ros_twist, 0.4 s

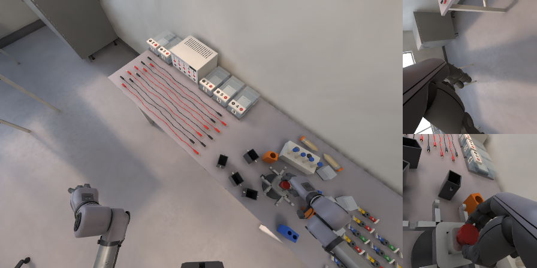R 238 -407 134, -2 0 -100, 99 15 -2, 26, tips 11 35 123, 23 77 125, 5 74 125, -11 40 61, -27 38 56. L 189 450 262, -34 69 -63, -94 -21 27, 96, tips 15 12 123, 26 -105 124, 5 -106 125, -16 -106 122, -40 -102 103. Base. Camera 216 -1 916, 36 -1 -93, -3 -100 0

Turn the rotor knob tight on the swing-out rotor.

right_twist: {linear: {x: 0.000, y: 0.001, z: 0.001}, angular: {x: -0.01, y: 0.00, z: -0.21}}
right_gripper: {position: 0.008}
right_thumb: {thumb_x: 0.005, thumb_y: 0.017, thumb_z: -0.014}
right_index: {index_x: -0.001, index_y: -0.014, index_z: -0.005}
right_middle: {middle_x: 0.000, middle_y: -0.010, middle_z: -0.004}
right_ring: {ring_x: 0.000, ring_y: 0.005, ring_z: -0.009}
right_little: {little_x: 0.000, little_y: 0.003, little_z: -0.007}
left_twist: {linear: {x: 0.000, y: 0.000, z: 0.000}, angular: {x: 0.00, y: 0.00, z: 0.00}}
left_gripper: {position: 0.096}
left_thumb: {thumb_x: 0.000, thumb_y: 0.000, thumb_z: 0.000}
left_index: {index_x: 0.000, index_y: 0.000, index_z: 0.000}
left_middle: {middle_x: 0.000, middle_y: 0.000, middle_z: 0.000}
left_ring: {ring_x: 0.000, ring_y: 0.000, ring_z: 0.000}
left_little: {little_x: 0.000, little_y: 0.000, little_z: 0.000}
cmd_vel: {linear: {x: 0.000, y: 0.000}, angular: {z: 0.000}}
